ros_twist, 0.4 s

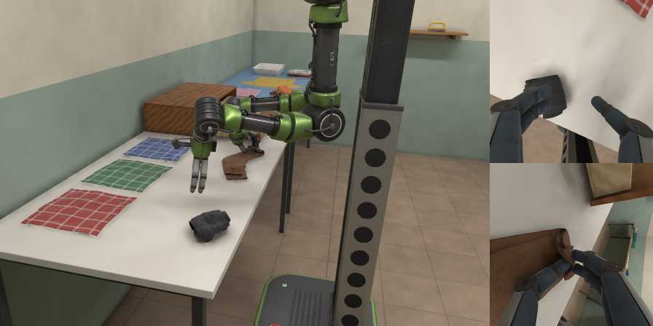R 347 -302 38, -43 -65 -62, -35 -52 78, 0, tips 0 -9 145, 12 7 147, -12 7 147. L 396 332 137, 13 5 -99, 36 -93 0, 59, tips 0 39 146, 12 -38 147, -12 -38 146. Base. Camera 30 1386 642, 19 -91 -37, -98 -22 3

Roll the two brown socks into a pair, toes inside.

right_twist: {linear: {x: 0.009, y: 0.015, z: -0.007}, angular: {x: 0.32, y: -0.21, z: 0.00}}
right_gripper: {position: 0.013}
right_thumb: {thumb_x: 0.000, thumb_y: -0.010, thumb_z: -0.001}
right_index: {index_x: 0.000, index_y: 0.012, index_z: -0.002}
right_middle: {middle_x: 0.000, middle_y: 0.009, middle_z: 0.001}
left_twist: {linear: {x: 0.000, y: 0.000, z: 0.000}, angular: {x: 0.00, y: 0.00, z: 0.00}}
left_gripper: {position: 0.060}
left_thumb: {thumb_x: 0.000, thumb_y: 0.000, thumb_z: 0.000}
left_index: {index_x: 0.000, index_y: 0.000, index_z: 0.000}
left_middle: {middle_x: 0.000, middle_y: 0.000, middle_z: 0.000}
cmd_vel: {linear: {x: 0.000, y: 0.000}, angular: {z: 0.000}}
